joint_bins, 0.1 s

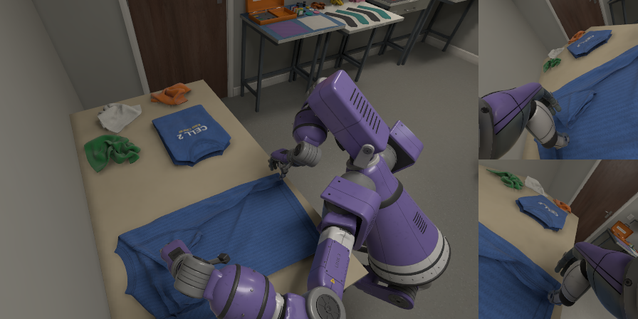R joints 155 -5 -89 114 -92 107 -43, 381 106 883, 2 -1 -100, 94 -35 2, 38, tips 14 20 124, 21 73 125, 4 73 125, -13 74 122. L joints 119 111 -63 86 116 -73 -35, 372 596 920, 9 -1 -100, -98 19 -9, 46, tips 15 -17 124, 21 -77 125, 4 -77 125, -12 -78 121. Torso joints 220. Base. Camera 50 745 1697, 43 -53 -73, -76 -65 2

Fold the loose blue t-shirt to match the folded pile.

128 129 128 128 128 128 127 101 128 128 128 128 128 128 128 128 128 128 128 128 127 128 130 128 127 125 129 122 128 128 128 128 128 128 128 128 128 128 128 128 128 128 128 128
